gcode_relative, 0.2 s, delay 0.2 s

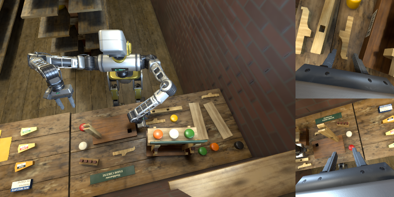R 419 -265 372, 43 6 -90, 15 -99 0, 48. L 440 181 50, -5 47 -88, 99 12 1, 51. Base. Camera 749 127 1119, -43 6 -90, 6 100 4

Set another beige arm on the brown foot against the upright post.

T2 G91 G1 X-0.9 Y7.3 Z-12.3
